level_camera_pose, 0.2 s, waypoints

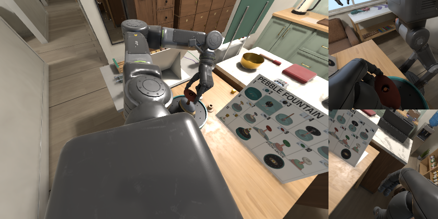R 425 301 -265, -8 99 12, 82 0 57, 30, tips 15 24 124, 24 69 125, 6 70 125, -10 40 66, -22 40 60. L 127 390 346, -44 88 -17, -33 2 94, 52, tips 15 -3 125, 16 -94 127, 6 -45 62, -10 -43 56, -22 -42 51. Base. Head 75 56. Camera 605, 0 83 55, 100 0 0
R606575184492599512582500557030t500500500i500500500m500500500r500500500l500500500 L532597336456588483467502594052t500500500i500500500m500500500r500500500l500500500 B500500500 E500500

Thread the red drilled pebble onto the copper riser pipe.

R606575184492599512582500557031t500499500 L532610336456588483464500593036t501480500i501517502m500501501l501500500
